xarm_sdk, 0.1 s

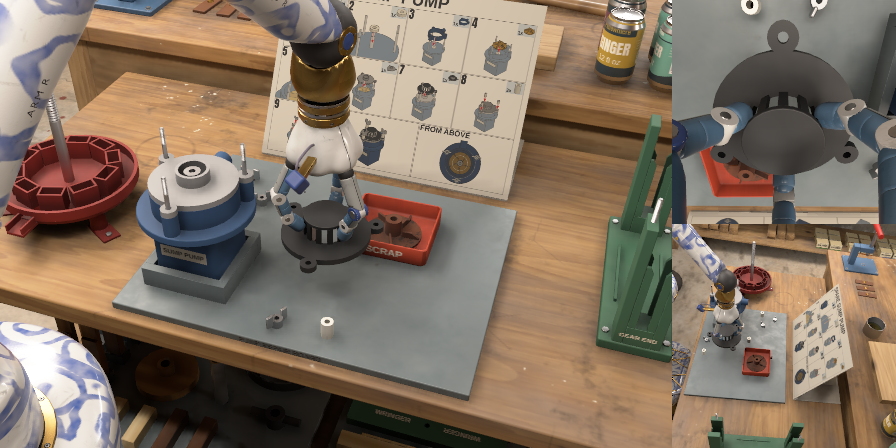R 490 -202 927, 1 -1 -100, 51 86 0, 52, tips 0 -34 146, 29 17 146, -29 17 146. Base. Camera -247 -452 1530, 75 24 -62, 31 -95 1
arm.set_servo_cartesian([490.0, -202.0, 927.3, -179.8, 0.6, 149.0])
arm.set_gripper_position(311)
arm.move_thumb(0.0, -34.3, 145.9)
arm.move_index(29.2, 16.8, 145.8)
arm.move_middle(-29.4, 16.8, 145.7)
base.move(0.0, 0.0, 0.0)

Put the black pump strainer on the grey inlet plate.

arm.set_servo_cartesian([490.0, -202.0, 979.1, -179.8, 0.6, 148.5])
arm.set_gripper_position(222)
arm.move_thumb(0.0, -19.6, 141.2)
arm.move_index(10.2, 6.4, 138.1)
arm.move_middle(-10.6, 6.4, 138.2)
